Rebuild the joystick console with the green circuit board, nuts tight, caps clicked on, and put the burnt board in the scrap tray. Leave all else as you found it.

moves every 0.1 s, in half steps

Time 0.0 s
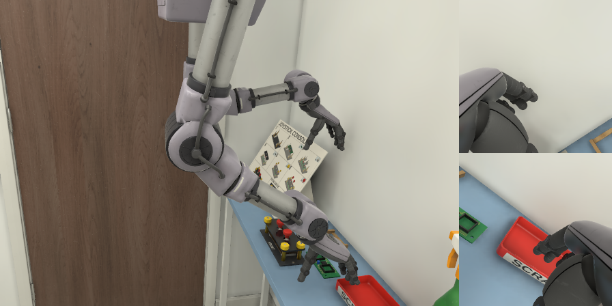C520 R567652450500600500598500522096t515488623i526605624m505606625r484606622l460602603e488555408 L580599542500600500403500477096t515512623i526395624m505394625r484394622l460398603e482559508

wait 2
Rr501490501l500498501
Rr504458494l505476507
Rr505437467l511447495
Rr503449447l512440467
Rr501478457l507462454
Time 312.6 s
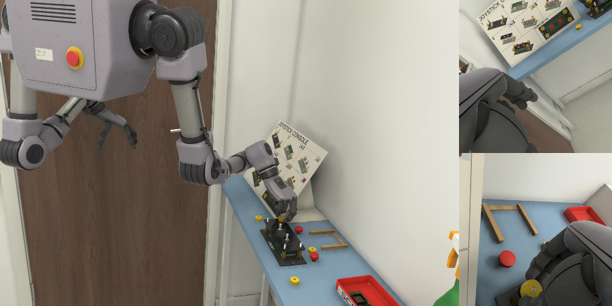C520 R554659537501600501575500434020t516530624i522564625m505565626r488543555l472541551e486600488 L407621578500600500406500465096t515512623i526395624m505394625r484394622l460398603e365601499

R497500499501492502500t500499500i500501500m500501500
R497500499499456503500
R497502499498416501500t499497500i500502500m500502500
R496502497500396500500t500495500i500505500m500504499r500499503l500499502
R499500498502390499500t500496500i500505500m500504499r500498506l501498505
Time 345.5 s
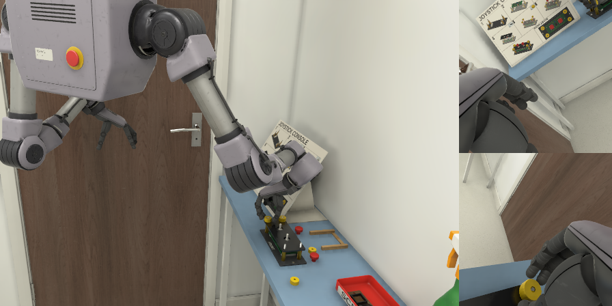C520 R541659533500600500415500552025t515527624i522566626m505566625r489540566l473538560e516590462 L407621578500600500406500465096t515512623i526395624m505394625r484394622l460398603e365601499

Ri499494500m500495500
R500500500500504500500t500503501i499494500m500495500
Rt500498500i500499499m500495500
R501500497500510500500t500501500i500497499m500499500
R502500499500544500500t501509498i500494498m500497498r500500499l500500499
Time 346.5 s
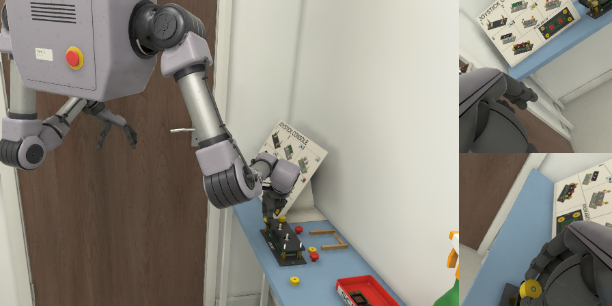C520 R541659534498600499504501600017t514530624i522562625m505562625r489540561l473538556e505591442 L407621578500600500406500465096t515512623i526395624m505394625r484394622l460398603e365601499

R498500501501610497500r500500497l500500498
R498500501501610497500l500500498
R498500501501612497500r500501497l500501498
R496500502499612498500
R497500504499614498500r500501498l500501498
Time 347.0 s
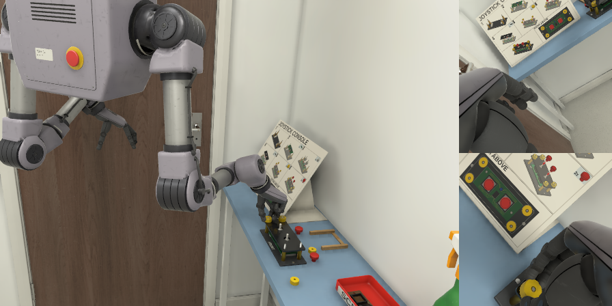C520 R541659534499600501588501547017t514530624i522562625m505562625r488541557l473539553e478600451 L407621578500600500406500465096t515512623i526395624m505394625r484394622l460398603e365601499

R499500503499610498500
R499500503497610499500
R499500503497612499500t504518495r500501499l500501499
R499500503497610499500
R499500503497604499500
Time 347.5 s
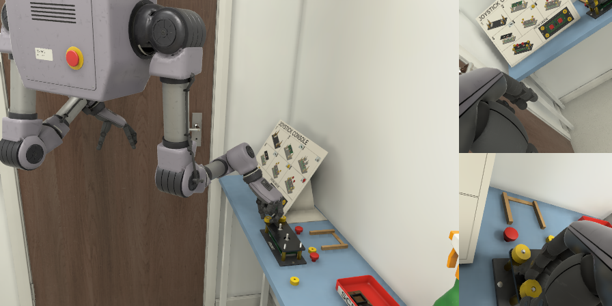C520 R541659534500600502586501448017t514530624i522562625m505562625r488542556l472540551e474603476 L407621577500600500406500465096t515512623i526395624m505394625r484394622l460398603e366601499

R499498503497566499500
hold
R497500504498504501500
hold
hold
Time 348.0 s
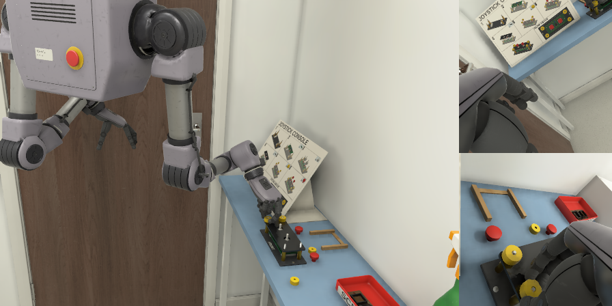C520 R541659534501600500574499433017t514530624i522562625m505562625r488542556l472540551e476602484 L407621577500600500406500465096t515512623i526395624m505394625r484394622l460398603e365601499

Rt504513496i499491498m500492497
R499500503501498502500t501505499i500497499m500497499
Rt500499500i500500499m500501500
R499500503500490500500i500500499
R497500504500452500500t500499500i500501500
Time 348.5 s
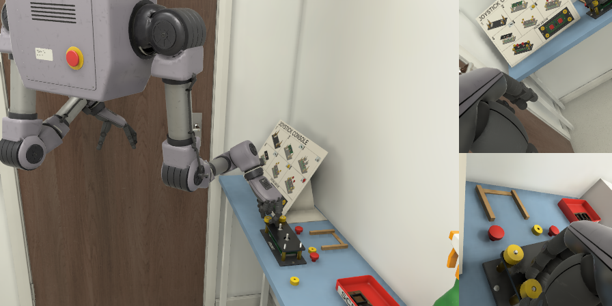C520 R541659534500600500579500439021t514529624i522564625m505565626r488542556l472540551e476602483 L407621578500600500406500465096t515512623i526395624m505394625r484394622l460398603e365601499

R496500502500412500500t500499500m500500499
R496502497500392500500t500497500i500502500m500501499
R497500499503390501500t500495500i501505500m500505499r500499503l500499502
R499498498503392501500i501506500r500499505l500499504
R501500497502390499500t501498500i500503500m500504500r500499505l500499504
